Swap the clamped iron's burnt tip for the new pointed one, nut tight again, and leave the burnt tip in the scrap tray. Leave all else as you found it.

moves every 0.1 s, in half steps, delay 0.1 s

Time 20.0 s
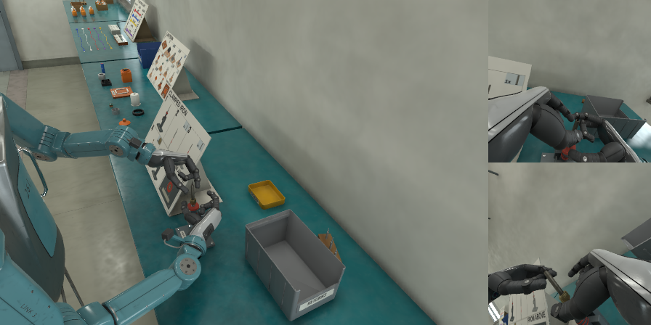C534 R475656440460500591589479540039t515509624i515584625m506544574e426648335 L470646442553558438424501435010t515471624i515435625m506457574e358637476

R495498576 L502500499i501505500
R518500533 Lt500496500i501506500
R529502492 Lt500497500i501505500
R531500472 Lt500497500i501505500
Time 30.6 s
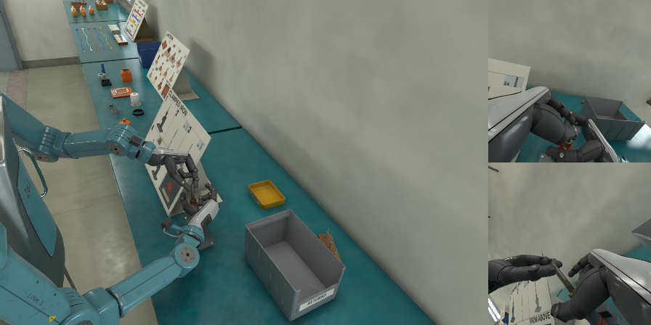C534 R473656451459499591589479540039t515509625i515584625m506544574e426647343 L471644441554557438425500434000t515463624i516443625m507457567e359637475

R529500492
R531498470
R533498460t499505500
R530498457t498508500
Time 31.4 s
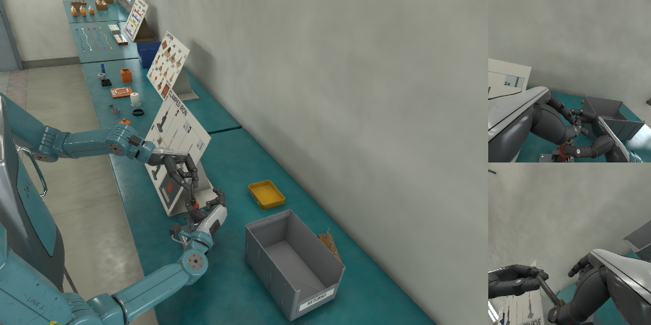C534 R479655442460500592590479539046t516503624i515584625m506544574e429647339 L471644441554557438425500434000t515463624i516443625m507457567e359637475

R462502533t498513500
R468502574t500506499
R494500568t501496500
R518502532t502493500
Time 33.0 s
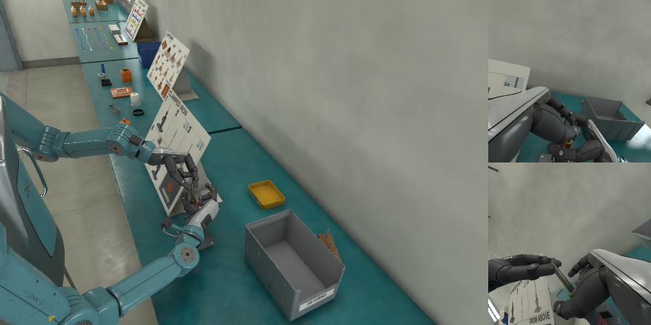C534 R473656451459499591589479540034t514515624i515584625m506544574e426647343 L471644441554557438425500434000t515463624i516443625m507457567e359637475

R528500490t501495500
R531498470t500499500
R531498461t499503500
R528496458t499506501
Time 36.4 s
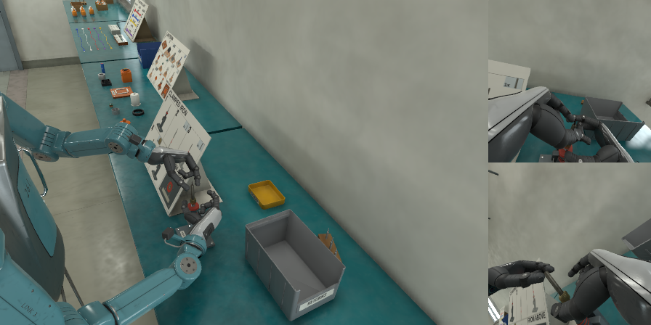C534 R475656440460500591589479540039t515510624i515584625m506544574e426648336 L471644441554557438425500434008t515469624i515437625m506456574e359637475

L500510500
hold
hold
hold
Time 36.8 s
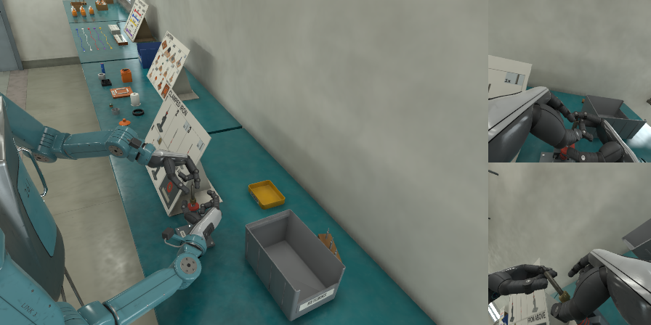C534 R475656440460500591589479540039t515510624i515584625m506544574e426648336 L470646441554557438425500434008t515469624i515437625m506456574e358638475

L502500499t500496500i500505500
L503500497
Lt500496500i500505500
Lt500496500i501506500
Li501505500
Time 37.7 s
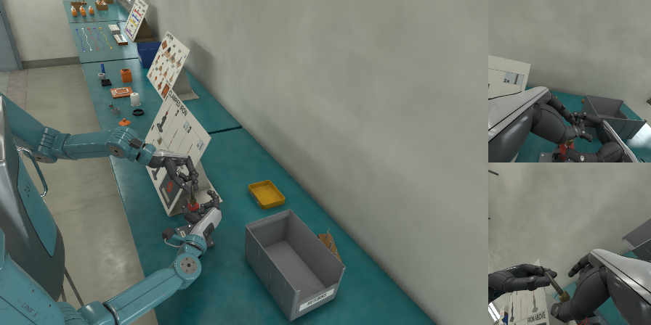C534 R475656440460500591589479540039t515510624i515584625m506544574e426648336 L471646441554557438425500434000t515464625i516444626m506456574e358638475

Li501505498
Lm501500497
Lm501500497
Lm500500497
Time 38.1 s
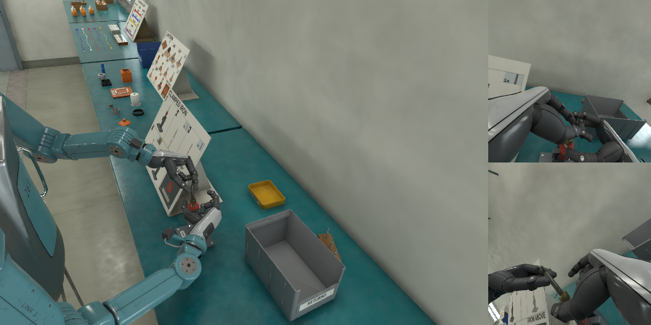C534 R475656440460500591589479540039t515510624i515584625m506544574e426648336 L471646441554557438425500434000t515464624i516444626m506456571e358638475

hold
hold
R486502545 L502494499
R478504583 L502490499
R493502572 L501492502
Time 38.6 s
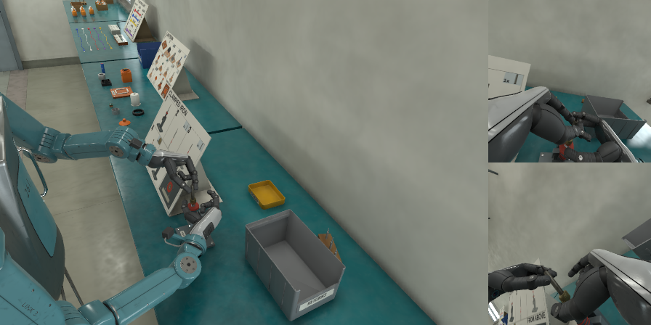C534 R474656443460499591589479539039t515510624i515584625m506544574e426648338 L471646441554557438425500434000t515464624i516444626m506456568e358638475

R517500530
R528498490 Lt500497499i500503499m500500499
R528498469e521500474 L500498500
R530498459t499504501
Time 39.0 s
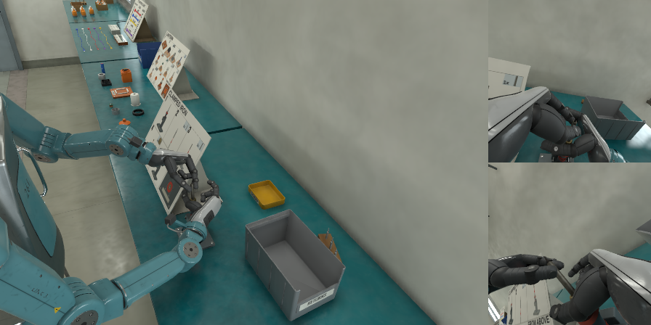C534 R475656452459499591589479540043t516506624i515584625m506544574e428646347 L471645441554557438425500434000t515464624i516444626m506456568e359638475

R528498458t498505501 Li501504499
R524496459t498508501
R516498465t497510501 Lt500496499i501505499
R493500473t498513501
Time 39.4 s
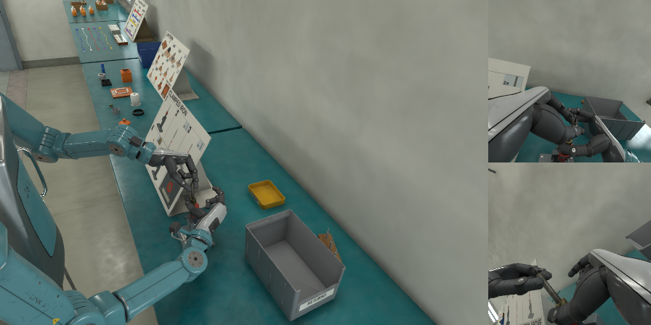C534 R479655444460500592590479539047t516502624i515584625m506544574e430647340 L471645441554557438425500434000t515464624i516444626m506456568e359637475

R473502483t498514500
R473500492t498512500 L500498500
Rt499504499
Rt501497500
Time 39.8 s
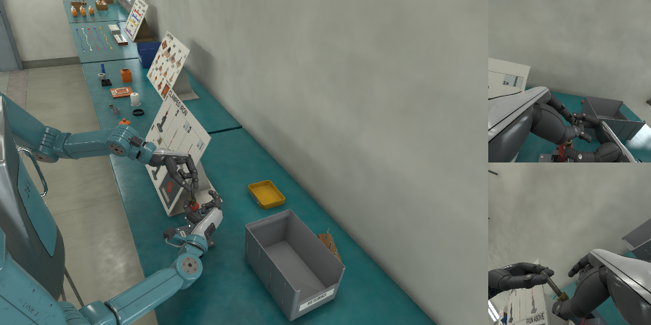C534 R476656440460500592590479539034t514514625i515584625m506544574e427648335 L471645441554557438425500434000t515464624i516445626m506456568e359637475

Rt501494500
R500500500
hold
hold
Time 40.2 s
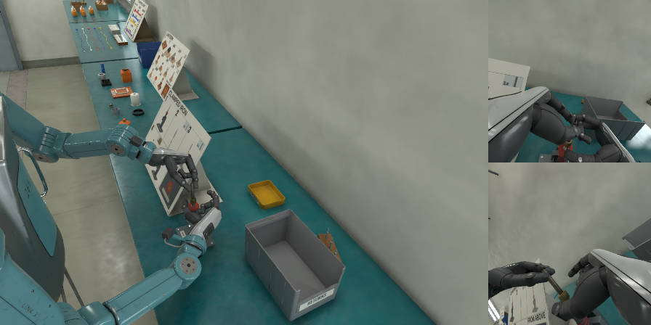C534 R475656440460500591589479540038t515511625i515584625m506544574e427648335 L471645441554557438425500434000t515464624i516445626m506456568e359637475

hold
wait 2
L500494500
L500488500
L500480500
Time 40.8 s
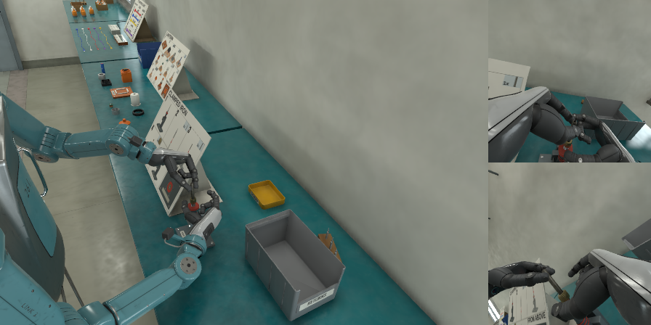C534 R475656440460500591589479540038t515510625i515584625m506544574e427648335 L471644441554557438425500434000t515464624i516445626m506456568e359637475

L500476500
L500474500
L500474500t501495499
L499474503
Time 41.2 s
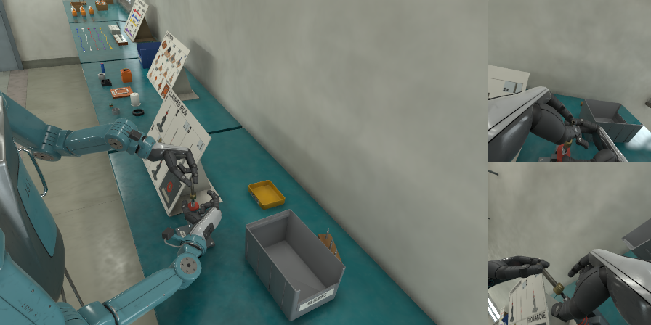C534 R475656440460500591589479540038t515510625i515584625m506544574e427648335 L471640441554557438425500434000t515463624i516445626m506456568e361637476

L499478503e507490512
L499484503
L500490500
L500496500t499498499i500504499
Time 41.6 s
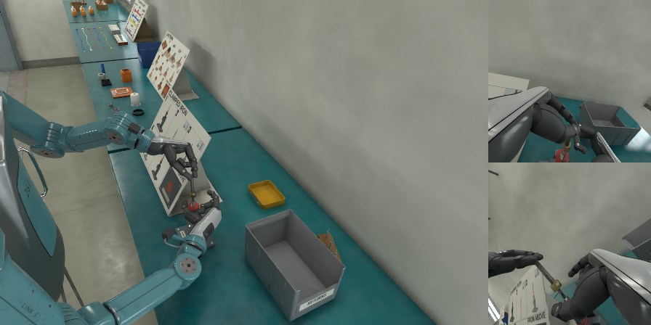C534 R475656440460500591589479540038t515510625i515584625m506544574e427648335 L471635441554557438425500434000t516461624i517447625m506456568e362635478

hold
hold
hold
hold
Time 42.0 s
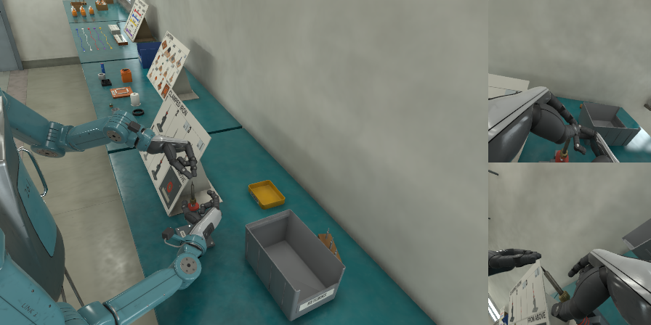C534 R475656440460500591589479540038t515510625i515584625m506544574e427648335 L471634441554557438425500434000t515461624i517449625m506456568e363635478

hold
Lt500497499
Lm500500501
Lt500501500i500498500m500500502
Lt500506500i499492500m500500505
Lt500509501i499488500m500500506
Lm500500502
Lm500500502
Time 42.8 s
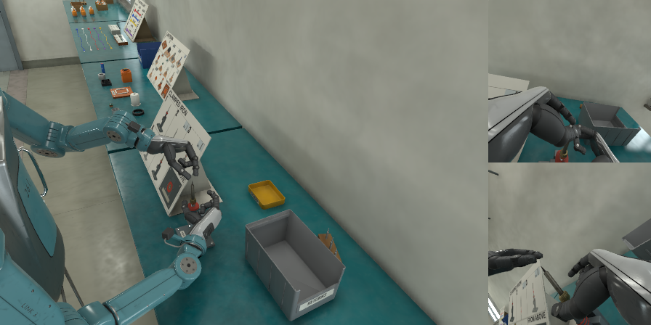C534 R475656440460500591589479540038t515510625i515584625m506544574e427648335 L471635441554557438425500434003t515467624i516441625m506456573e363635478

hold
hold
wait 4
L500504500
L498514501
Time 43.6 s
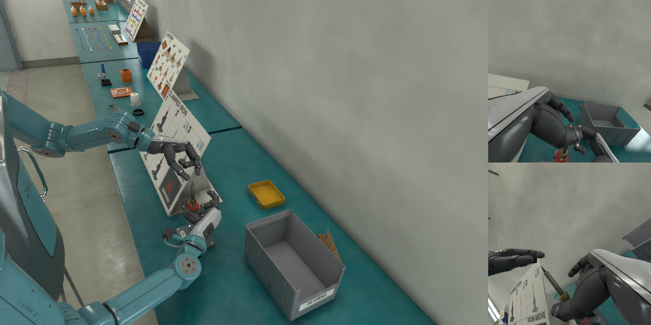C534 R475656440460500591589479540038t515510625i515584625m506544574e427648335 L471635441554557438425500434008t515470625i516437625m506456574e363635478

L498524501
L496528502
L497526503
L497528503
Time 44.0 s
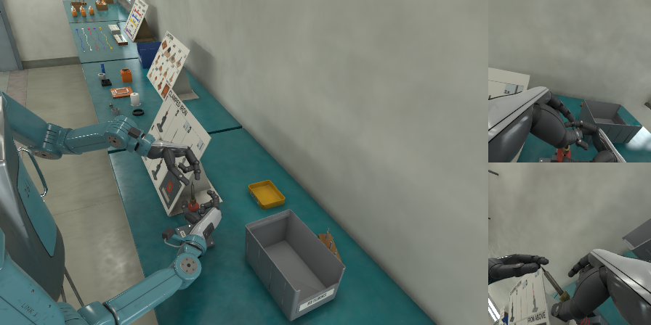C534 R475656440459500591589479540038t515510625i515584625m506544574e427648335 L471639441554557438425500434008t515470625i516437625m506456574e361636477

L498528501
L498528501
L498524501
L500514500
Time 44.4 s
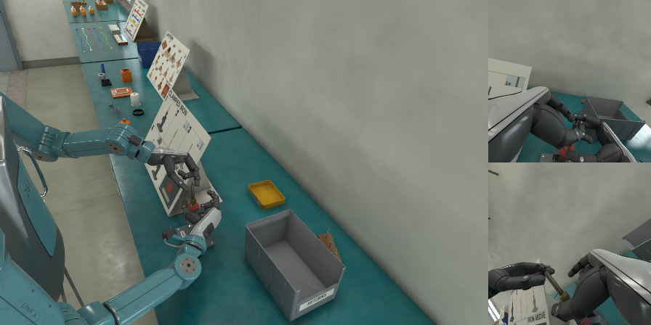C534 R475656440460500591589479540038t515510625i515584625m506544574e427648335 L470645441554557438425500434008t515470625i516437625m506456574e358637476

L502504499
hold
hold
L501500497t500498500
L503500497t500494500i500504500
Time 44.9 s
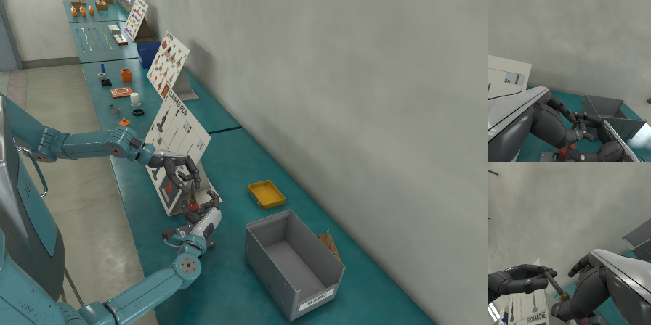C534 R475656440460500591589479540038t515510625i515584625m506544574e427648335 L470646441554557438425500434008t515470625i516437625m506456574e358638475

hold
Lt500495500
Lt499495500i500504500
Lt499495500i500504500
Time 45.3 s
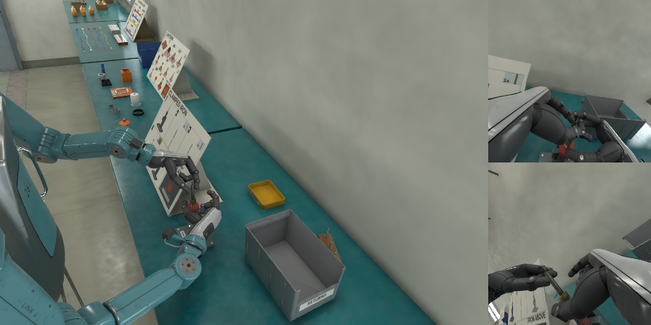C534 R475656440460500591589479540038t515510625i515584625m506544574e427648335 L471646441554557438425500434001t516464625i516440625m506456574e358638475

Lt500495500
Lt501497499
Lt501496498i501504498m500500497
Lt501494498i501506498
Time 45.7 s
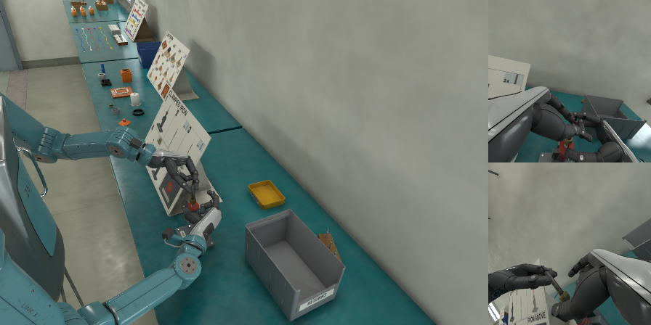C534 R475656440460500591589479540038t515510625i515584625m506544574e427648335 L471646441554557438425500434000t515462625i516441626m506456574e358638475

Lt500493498i501507498m500500497
Lm500500497
hold
Lm500500497
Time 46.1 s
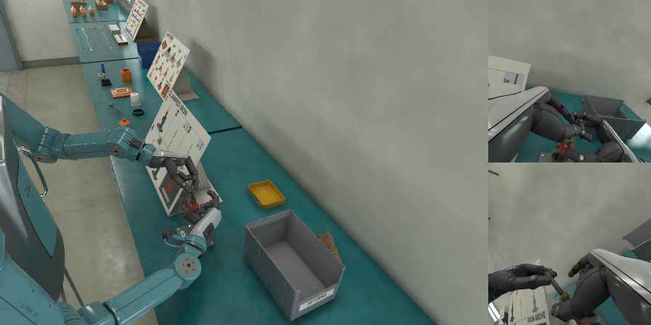C534 R475656440460500591589479540038t515510625i515584625m506544574e427648335 L471646441554557438425500434000t515462625i516443626m506456570e358638475

hold
hold
R519500509 L500498500
R536500519 L500496500
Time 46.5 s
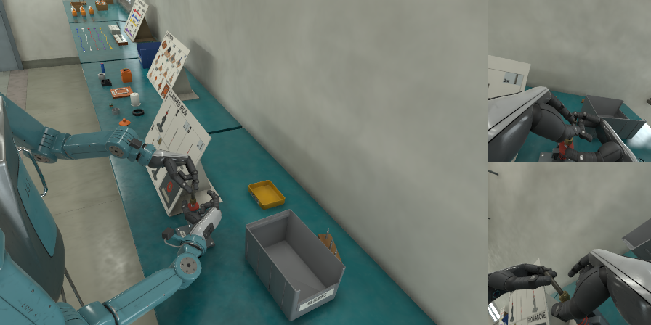C534 R476656440459500591589479540038t515510625i515584625m506544574e427648335 L471646441554557438425500434000t515462625i516443626m506456568e358638475

R527500528 Li501505499
R507500532t500504500 L501498502
R493500535t499510500
R489500537t498512500 L501500502
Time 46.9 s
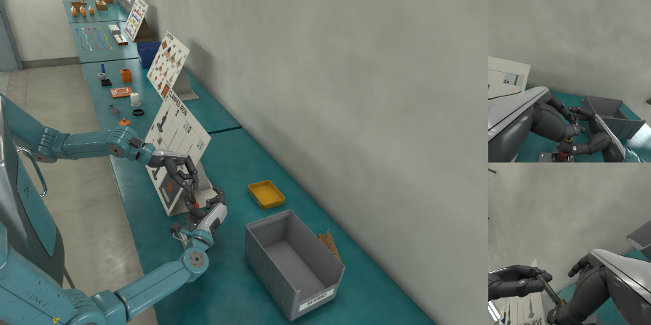C534 R478656446459499591589479540048t516501624i515584625m506544574e430647341 L471645441554557438425500434000t515462625i516442626m506456568e358638475

R487498536t498513500
R486498534t498514500
R482498519t498514501
R481500495t498513501
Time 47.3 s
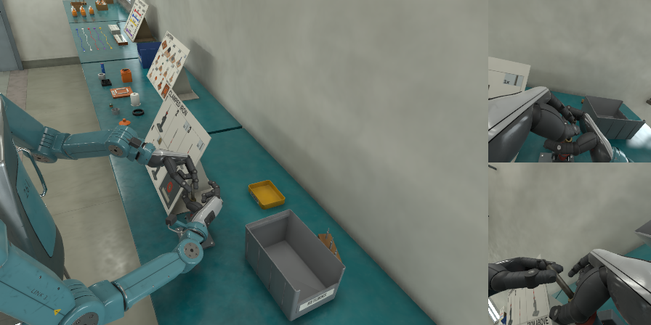C534 R475656452459500591589479540042t516507623i515584625m506544574e428646346 L471645441554557438425500434000t515461625i516442626m506456568e358638475

R497500451
R514500420e502510428
R515500437t501495500
R505500476t501492500
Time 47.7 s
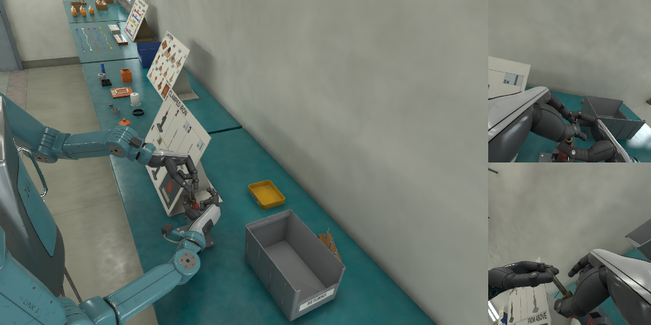C534 R475656441460500592590479539031t514517625i515584625m506544574e426648338 L471645441554557438425500434000t515462625i516442626m506456568e358638475

Rt501492500 Lt502494498
hold
hold
hold
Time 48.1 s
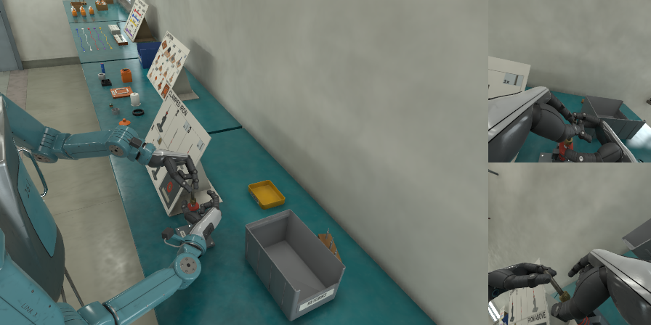C534 R475656440460500591589479540039t515510625i515584625m506544574e426648335 L471646441554557438425500434000t516462625i516443626m506456568e359638475

hold
R488502544 L500498500
R480502582 L500496500
R493502572
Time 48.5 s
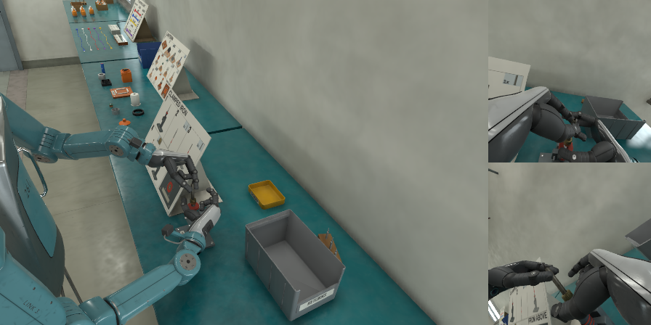C534 R474656446459499591589479540039t515509625i515584625m506544574e426648338 L471645441554558438425500434000t516461624i516442626m506456568e359638475

R518502532e525488529
R529500492e533492491
R531498470t500502500e527498471
R531498461t499506500
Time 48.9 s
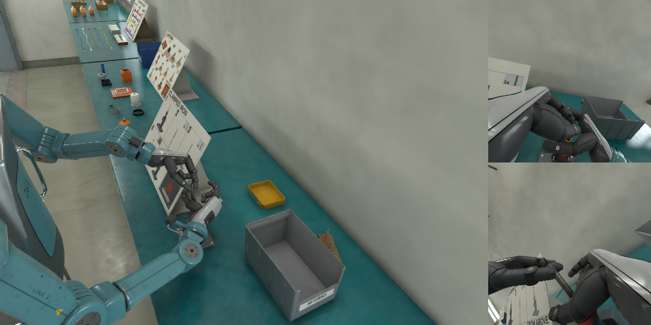C534 R475656451460499592590479539045t516503624i515584625m506544574e429646346 L471645441554557438425500434000t516461624i516442626m506456568e359638475

R530498457t499508500
R524496459t498510501
R516496465t497511501 Lt500495499i501506498
R495500472t497514501
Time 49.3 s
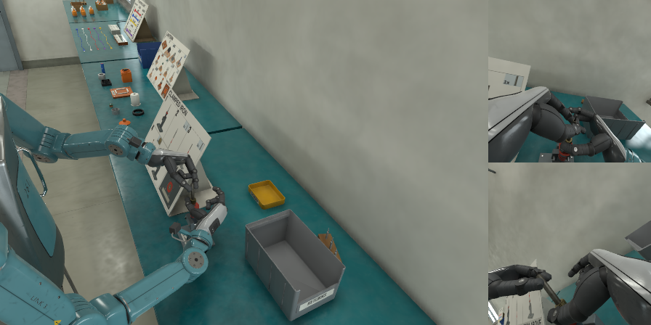C534 R479655444460500592590479539047t516501624i515584625m506544574e431647339 L471645441554557438425500434000t516462625i516442626m506456568e359638475

R470502486t498516500 L501498502
R462504533t498513499
R468504574t499507499
R494500568t501496500
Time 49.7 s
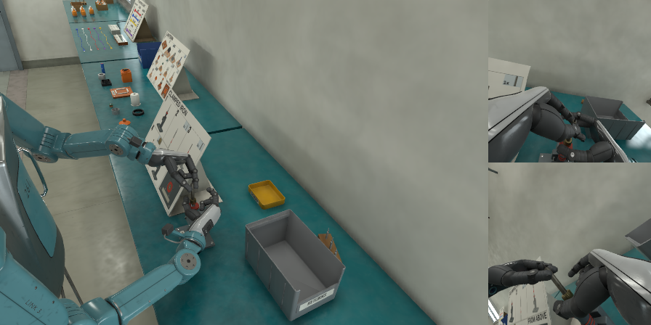C534 R474656446460499592590479539032t514517624i515584625m506544574e428648337 L471645441554557438425500434000t516462625i516443626m506456568e359638475

R518500532t501493500
R527500493t501492500
R531498470
R530498459e521500463
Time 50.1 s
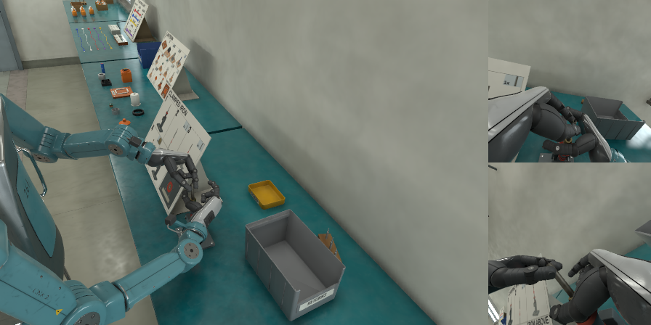C534 R475656451460499592590479539043t516505624i515584625m506544574e429646346 L471645441554557438425500434000t516462625i516443626m506456568e359638475

R529496455t499505501
R524496459t498506501 Lt500493498
R516498465t498508501
R493500473t498512501 Lt500494498
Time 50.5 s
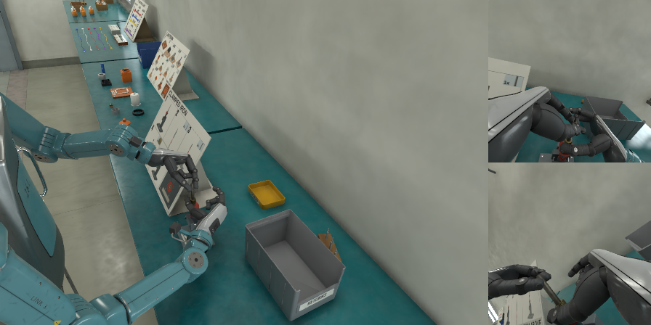C534 R479655443460500592590479539048t516501624i515584625m506544574e431647339 L471645441554557438425500434000t516462625i516443626m506456568e359638475

R471502488t498513500 Lt501493498
R462504533t499511500
R466504575t500503500
R492500568t501497500 L501498502
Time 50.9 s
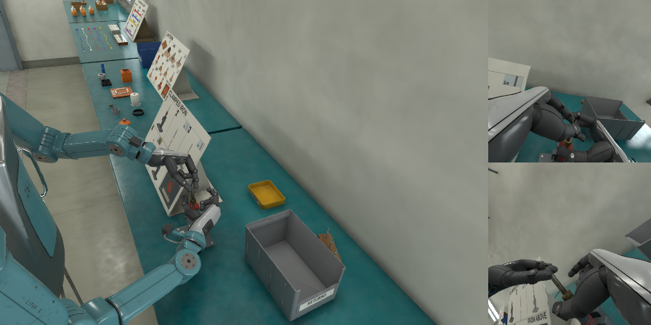C534 R474656446460500591590479539035t514514625i515584625m506544574e428648337 L471645441554557438425500434000t516462625i516443626m506456568e359637475

R518500532
R528500490t500496500 L500498500
R531498470
R530498459
